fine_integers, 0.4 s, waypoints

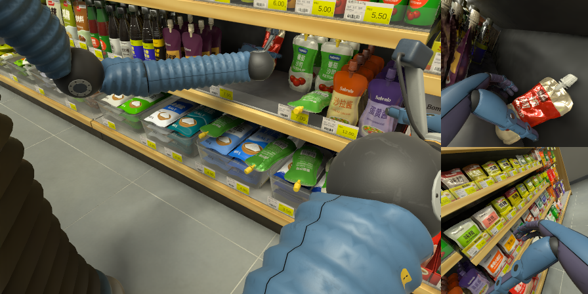R 797 -17 657, 45 86 -26, 89 -46 0, 116, tips 15 -27 139, 23 111 142, 6 111 142, -11 111 137. L 766 765 481, 67 68 -28, 70 -71 -4, 91, tips 15 12 144, 23 -94 143, 6 -94 142, -11 -95 137. Camera 468 -317 866, 10 81 -58, 99 -13 -2
79744,-1743,65710,-17853,-10792,-13709,11620,1504,-2702,13872,2304,11070,14223,605,11095,14215,-1055,11149,13747,76568,76482,48096,-20319,-8019,-15007,9096,1482,1211,14383,2349,-9376,14260,600,-9393,14232,-1052,-9465,13741

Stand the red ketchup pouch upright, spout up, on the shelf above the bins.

79731,-1725,65746,-17838,-10795,-13725,11620,1502,-2701,13872,2305,11069,14224,606,11094,14215,-1056,11148,13747,77180,76563,47945,-21006,-8197,-14052,9952,1482,1611,14183,2349,-9876,14260,600,-9893,14232,-1052,-9965,13741
